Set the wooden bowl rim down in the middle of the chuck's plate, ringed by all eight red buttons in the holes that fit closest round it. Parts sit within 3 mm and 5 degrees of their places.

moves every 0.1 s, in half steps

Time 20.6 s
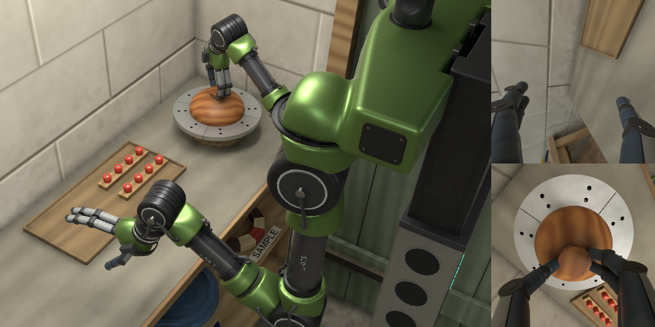C541 R488755628500600500544500410040t500473644i512530646m488529646e552742563 L429748472416546528544589485126t500575645i512426647m488426647e537755436

R502498499t500514497i500487497m500487497
Rt500501500i500499500m500499500
Rt500499500i500501500m500501500
R502498499t500498499i500503500m500503500
Rt500497500i500504500m500504500
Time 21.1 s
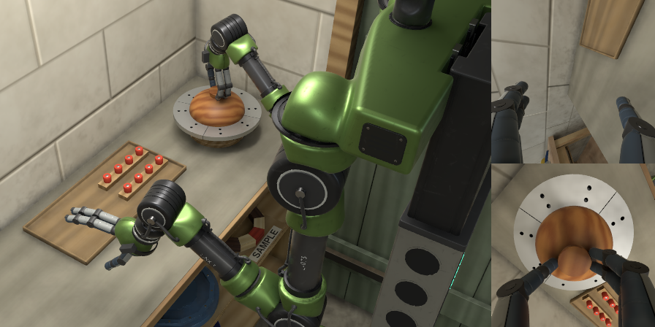C541 R488755628500600500544500410046t500469645i512532647m488532647e553742563 L429748472416546528544589485126t500575645i512426647m488426647e537755436

Rt500495500i500505500m500505500
Rt500494501
Ri500502500m500502500
hold
hold
R502490499
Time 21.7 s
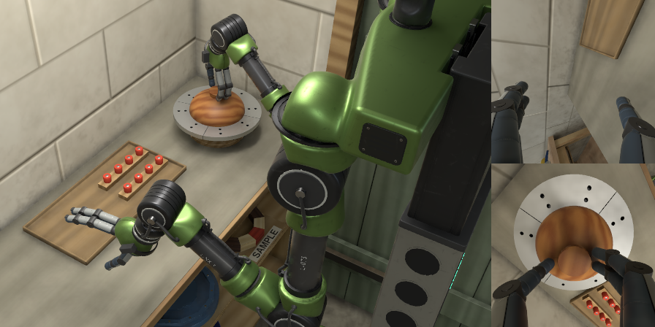C541 R488755628500600500544500410055t500463646i512536647m488536647e553742563 L429748472416546528544589485126t500575645i512426647m488426647e537755436

R502474499
R493456490t500508500i500492500m500492500
R482444476t500512500i500488500m500488500
R462458453t500512500i500488500m500488500
R444486429t500507498i500494499m500494499
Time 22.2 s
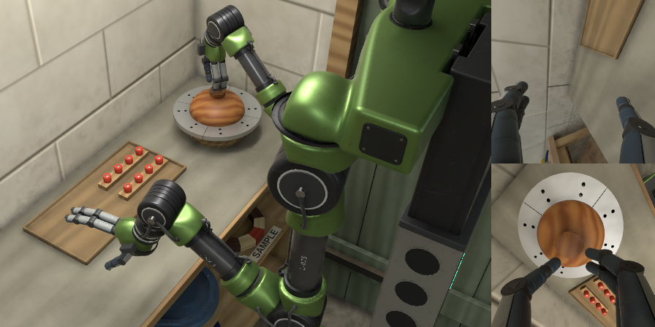C541 R484747624500600500544500410034t500474646i512525647m488525647e549740564 L429748472416546528544589485126t500575645i512426647m488426647e537755436

R429518413500502500500t500503500i500498500m500498500
R425538406t500507498i500495499m500495499
R423550407t500515495i500488497m500488497
R426554408t500503500i500497500m500497500
R427556409t500495502i500502501m500503501
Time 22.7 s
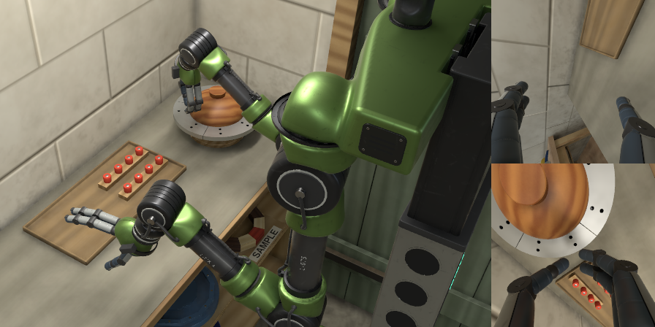C541 R468756605500600500544500410016t500484643i512518645m488517645e544741556 L429748471416546528544589485126t500575645i512426647m488426647e537755436

R427558409i500506502m500506502
R427558409500502500500
R425558410
R434558421
R450560437
